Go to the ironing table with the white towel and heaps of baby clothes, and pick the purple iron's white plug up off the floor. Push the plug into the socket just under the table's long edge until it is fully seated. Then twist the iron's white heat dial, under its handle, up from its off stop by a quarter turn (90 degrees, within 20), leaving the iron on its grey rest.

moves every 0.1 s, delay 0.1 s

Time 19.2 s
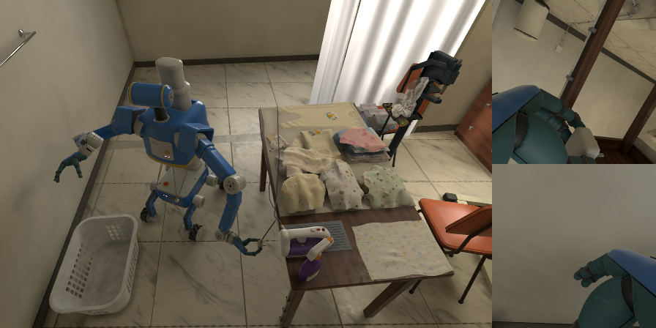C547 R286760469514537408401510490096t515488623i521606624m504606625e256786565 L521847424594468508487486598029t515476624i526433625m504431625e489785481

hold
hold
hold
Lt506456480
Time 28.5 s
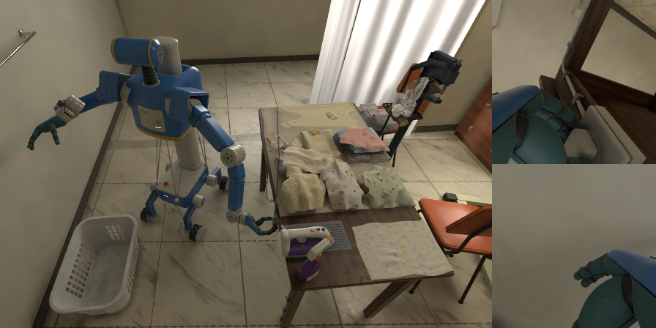C547 R285705469514537408401511490096t515488623i521606624m504606625e256731565 L536791424591460507492500600029t513476624i524432626m503431625e489736484

L500498502500499500500
L499497502
L498496502i504530488
hold
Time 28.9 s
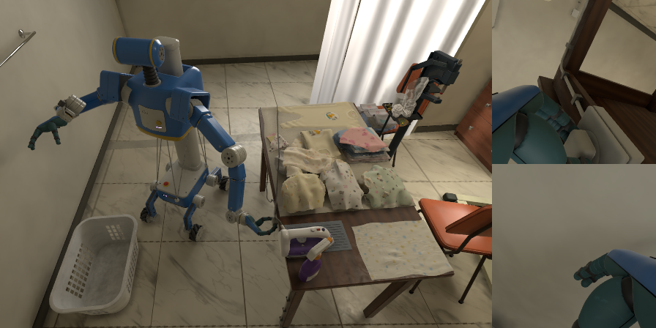C547 R286704469514537408401510490096t515488623i521606624m504606625e256731565 L536791424591460508491499600029t512476624i516432625m502431625e489735484

hold
L504497502500500500500
L509497502500499501500t507457480
L512496503
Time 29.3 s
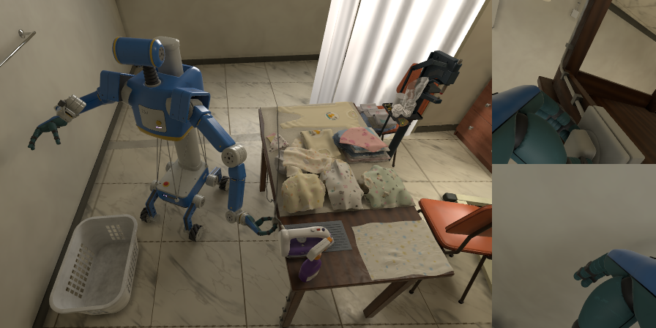C547 R286705469514537408401510490096t515488623i521606624m504606625e256731565 L537792424592460508491499600029t512476624i517432625m502431625e489735484

L514495503
L516495503
L516494503
L516494504
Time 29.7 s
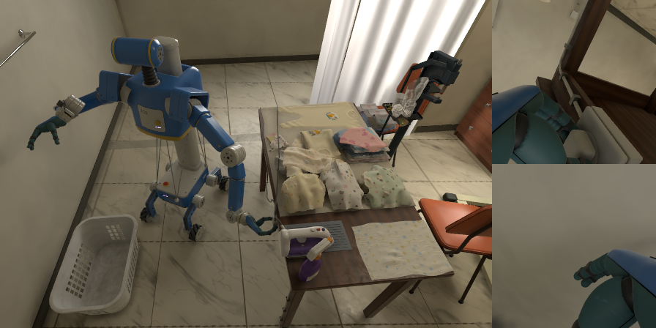C547 R285705469514537408401511490096t515488623i521606624m504606625e256731565 L537792424592461508491499600029t511476623i516432625m502432625e489736484

L517494503500499499500
hold
hold
hold
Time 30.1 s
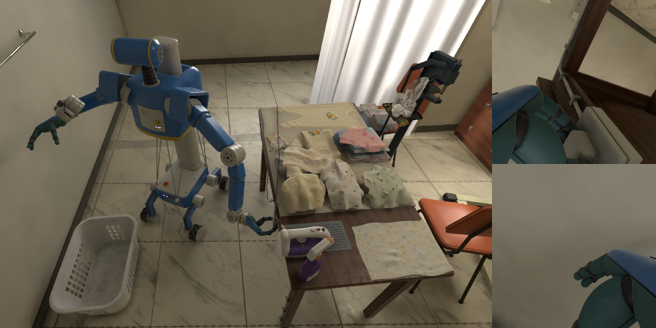C547 R285705470514537408401511490096t515488623i521606624m504606625e256731565 L537792424592461507491498600029t510476623i516432625m502432625e489736484

L511495503
L506496502
L503497501
L500497501
L499498501
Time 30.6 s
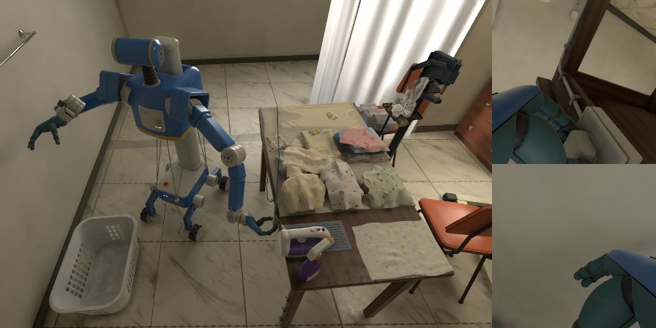C547 R286705469514537408401510489096t515488623i521606624m504606625e256731565 L537792424592461508490499600029t511476623i516432625m502432625e489736484

L499498501
hold
hold
Lt504476494i502515496m501507498
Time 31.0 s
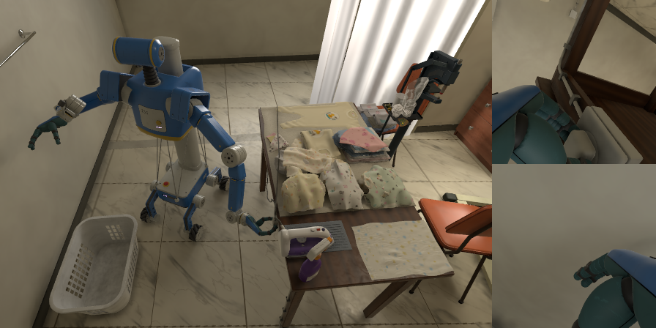C547 R286704469514537408401510490096t515488623i521606624m504606625e256731565 L537792424592461509490499599029t511476624i516432625m502432625e489736484

Lt499500500i500501500m500501500
Lt500502500i499498500m500498500
Lt500504500i499496500m500496500
Lt501508500i500491500m500491500
Lt503507500i503491500m501492500
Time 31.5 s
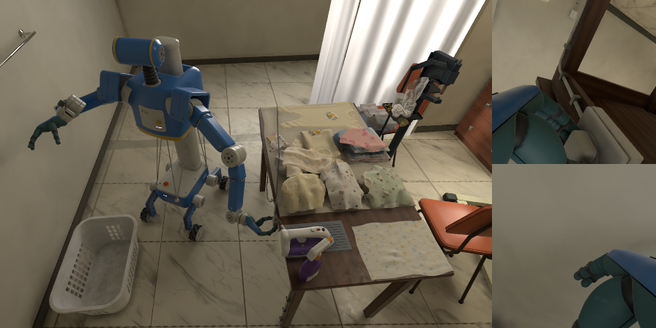C547 R286705469514537408401510490096t515488623i521606624m504606625e256731565 L537792424592461509490499599035t511479624i516429625m502429625e489736484

Lt503503500i504496500m501497500
Lt503499500i504501500
L498498501t502501500i502499500m501498500
L494498500i501498500e497499496
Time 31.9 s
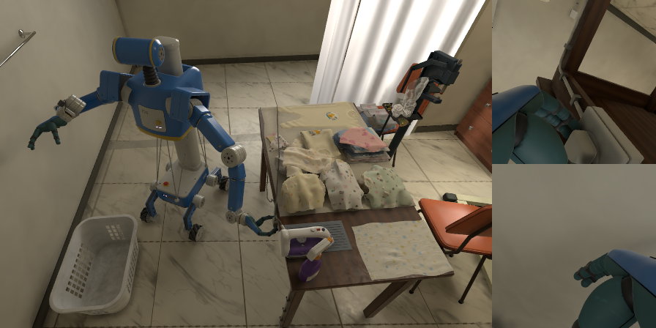C547 R286705469514537408401510490096t515488623i521606624m504606625e256731565 L537792424592461509490499599047t514485624i520423625m503423625e489736484

L489499499t500506500i501493500m501493500e495500495
L482501499e494502495
L476499498500501500500t500507500i500493500m500493500
L470494496500503500500
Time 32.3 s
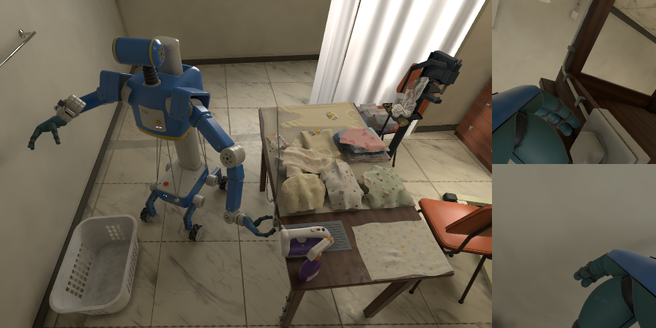C547 R286705469514537408401510490096t515488623i521606624m504606625e256731565 L531792423592461508490499600058t515489624i521417625m504417625e487736482

L467483494500506500500t500506500i500495500m500495500
L465471492500509500500
L465462491499511500500t500504500i500496500m500496500
L465458490499512500500
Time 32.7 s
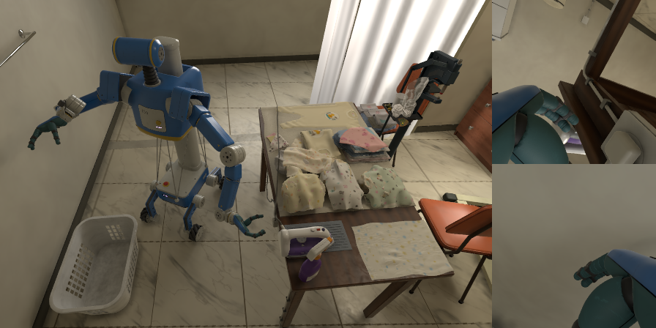C547 R286705469514537408401510490096t515488623i521606624m504606625e256731565 L518785420592461499500498600069t515495624i521411625m504411625e490727480

L470463492500511499500t500502500i500498500m500497500
L479473494500508499500
L488484497499505499500i500499500m500499500e501488498
L495492499
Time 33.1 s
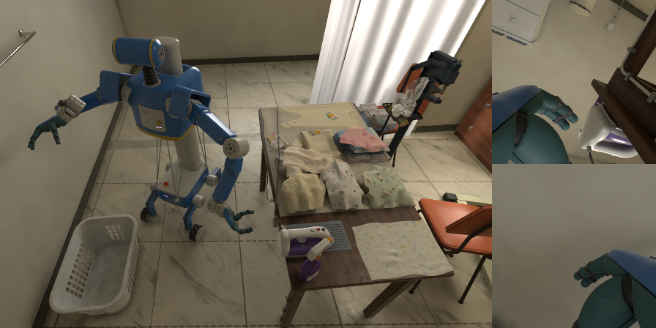C547 R286705469514537408401510490096t515488623i521606624m504606625e256731565 L508773416591461487513498599074t515497624i521409626m504408625e492719480

hold
hold
hold
Lt500502500i499498500m500506499
Lt500506501i497493500m500526491
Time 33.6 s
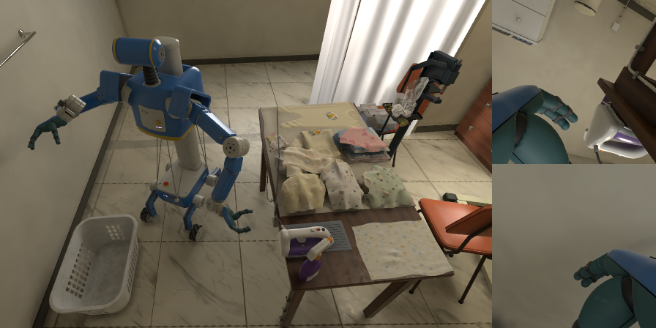C547 R286704469514537408401510490096t515488623i521606624m504606625e256731565 L506771416591461486515499599075t515498624i521408626m504409625e492717480

Lt501511500i496489499m501541473
Lt501512499i496489498m502538457
Li497493498m501522464
Lt500504499i498497499
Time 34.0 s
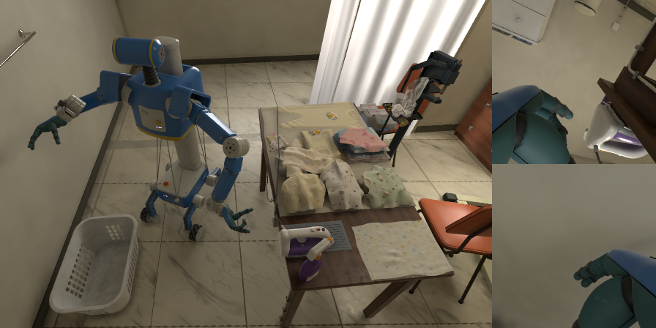C547 R286705469514537408401510490096t515488623i521606624m504606625e256731565 L506771416591461486515499599071t515510624i517396624m505453590e492717480

Lm501502493
Lm501501494
hold
Lm500500497
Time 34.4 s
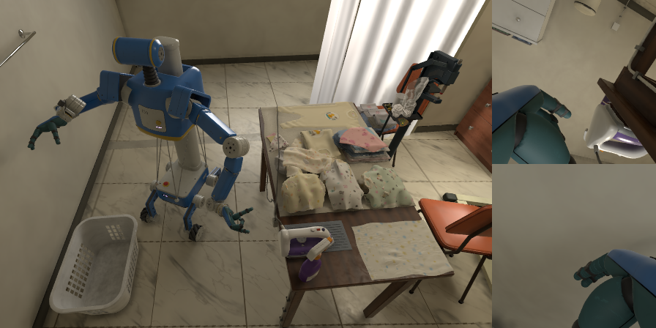C547 R286705469514537408401510490096t515488623i521606624m504606625e256731565 L506771416591461486515499599072t515512623i515394624m507456575e492717480

hold
L500499501500499502500
L502501500499499504500
L503502500499498506500
L504503499498498508500e503503504
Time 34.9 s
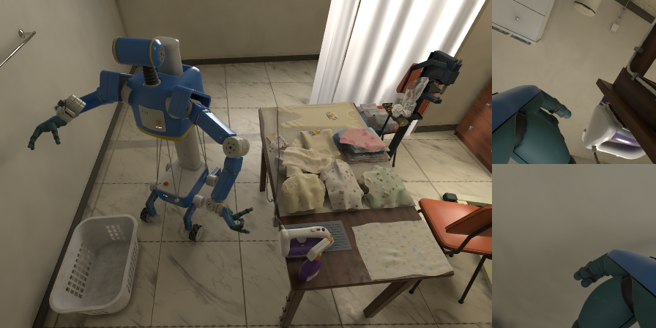C547 R286705469514537408401510490096t515488623i521606624m504606625e256731565 L507772416592464487514500599072t515512623i515394624m506456574e492717480

L505504499497497509500e504504506
L507506499496497511500e504505506
L508506499496496513500e505504507
L509506498495495515500e506503508
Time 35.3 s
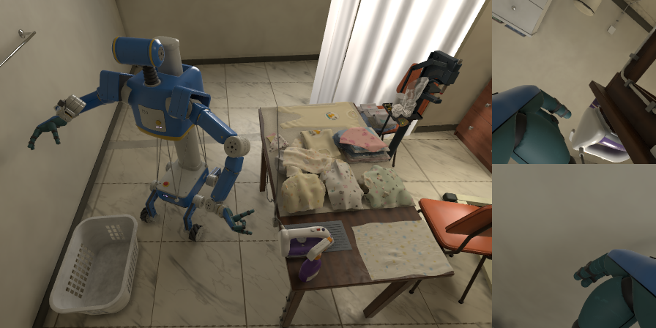C547 R286704469514537408401510490096t515488623i521606624m504606625e256730565 L509775415596474492510505599072t515512623i515394624m506456574e493719482

L510506498494495517500e506503508
L511507498492495519500e506503508
L512506498491494520500e507504510
L512505498490493521500e507504510
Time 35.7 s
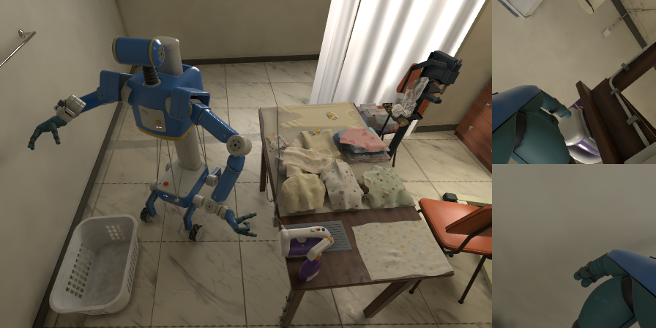C547 R286705469514537408401510490096t515488623i521606624m504606625e256731565 L514780414600501501499516599072t515512623i515394624m506456574e497720486

L513504497489492521500e508503512
L515502497487492522500e508503512
L516500496486491523500e509501514
L516496496484491524500e509500513
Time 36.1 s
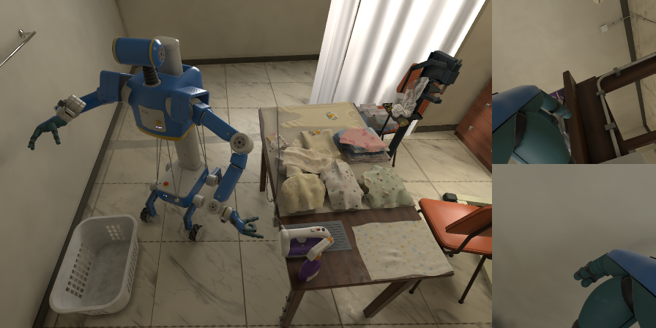C547 R286704469514537408401510490096t515488623i521606624m504606625e256730565 L519783413594532510481529594072t515512623i515394624m506456574e500721491

L516494495483491524500e510500516
L517490495481490524500e510499516
L518487495479490523500e510498517
L518483495478489523500e509498515
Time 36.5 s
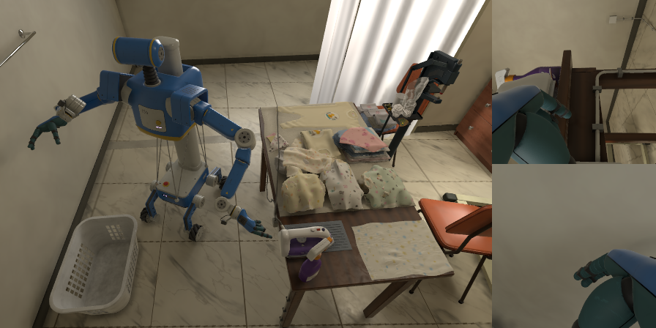C547 R286705469514537408401510490096t515488623i521606624m504606625e256731565 L525783411579561510460538583072t515512623i515394624m506456574e503721496

L520479495477489522500e509497516
L521475495476488522500e509495517
L523471496475488521500e509494517
L528465497475487519500i497491497e509492518
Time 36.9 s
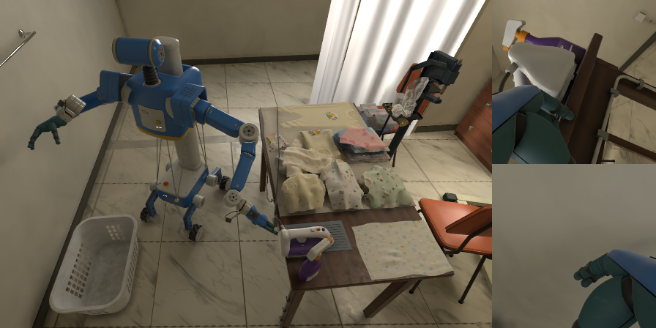C547 R286705469514537408401510490096t515488623i521606624m504606625e256731565 L530777407554584497435544562068t515512623i520403626m506456574e507719503

L532460499475486518500i495481494e508492517
L535454500474486517500i493469492e507493515
L527455499474489517500i497489496e507492516
L522453498475490516500i498499500e506491514
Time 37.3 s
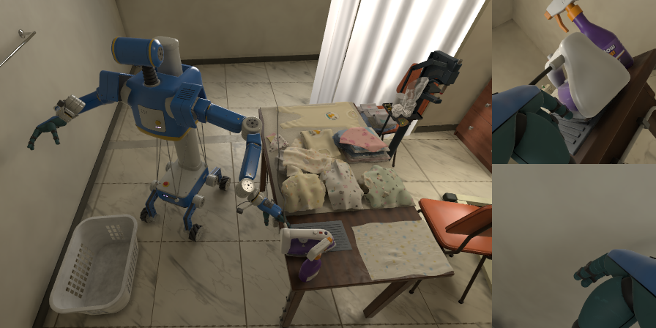C547 R286704470514537408401510489096t515488623i521606624m504606625e256731565 L542760405529591469413539531074t515512623i516391622m506456574e512715512

L518451498476491515500i500504502e505491512
L516446500477492513500e505488512
L516445503477493512500i500501500e504489513
L514446504478494511500e504488511
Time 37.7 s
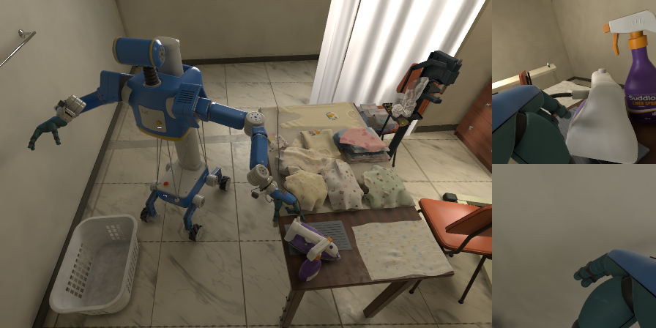C547 R286705469514537408401510490096t515488623i521606624m504606625e256731565 L548745402516583447404527512072t515512623i515395624m506456574e513712516

L513449504480495510500i500497499e503490512
L510454505482496508500i501494498e503492509
L509454504483496507500i502493498e502491509
L507458506485497505500i504492498e502492508
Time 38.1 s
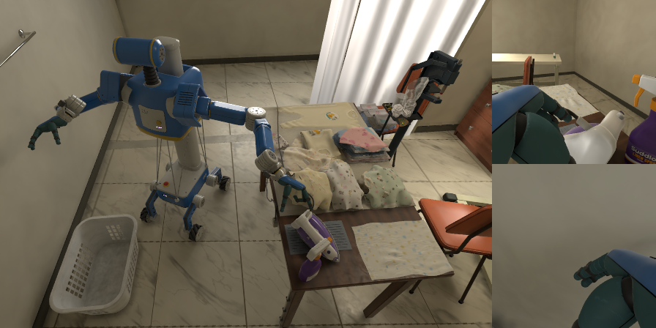C547 R286705469514537408401510490096t515488623i521606624m504606625e256731565 L554724402508565425401510499070t515512623i513399625m506456574e515707521

L505461506487498504500i505492498e502492506
L504467506489498503500e502494505
L502472505491498502500i506495498e501496503
L501478505494499501500e501498503
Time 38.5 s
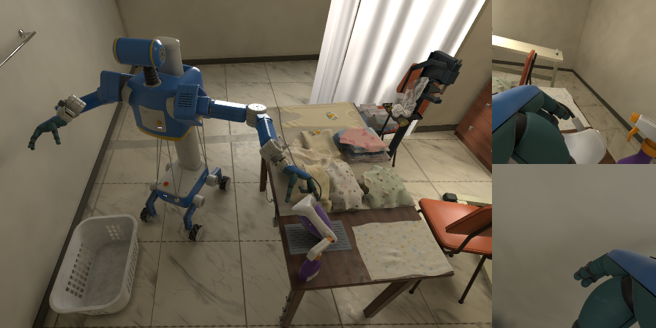C547 R286704469514537408401510490096t515488623i521606624m504606625e256731565 L557712403505554416400502495072t515512623i512394623m506456574e515705523

L499484504496500499500i507497499e500496501
Li508496499e500498502
hold
L498494502i508496499
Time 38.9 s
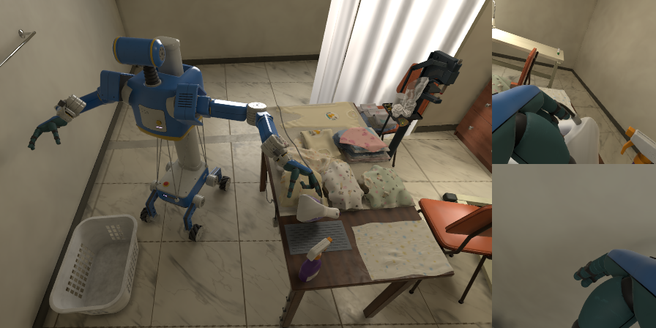C547 R286704469514537408401510490096t515488623i521606624m504606625e256731565 L558707404505549413400498493072t515512623i513395623m506456574e516704524

hold
Li507494498
Li507493498
hold
